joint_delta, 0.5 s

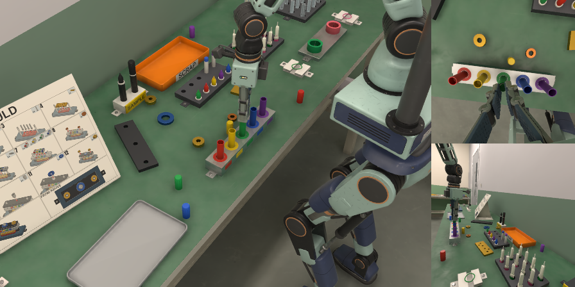R joints -36 22 13 126 -8 32 26, 284 291 111, 0 2 -100, 50 -86 -2, 11. Torso joints 373. Base. Camera -388 1126 1051, 48 -52 -70, -73 -68 1

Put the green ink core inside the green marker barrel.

R500500500500500500500513 B500500500
